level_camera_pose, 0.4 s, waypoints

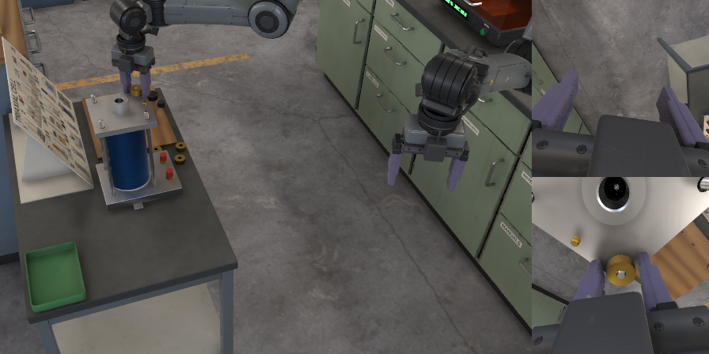R -297 923 1341, -1 100 0, -96 -1 29, 42. L 305 737 821, 0 100 0, -99 0 11, 94. Base. Camera 1191, 3 67 74, 100 -4 0
R426731585499600500404499529042 L576684455500600500401500511094 B500500500

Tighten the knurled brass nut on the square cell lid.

R426731585500600500408500461027
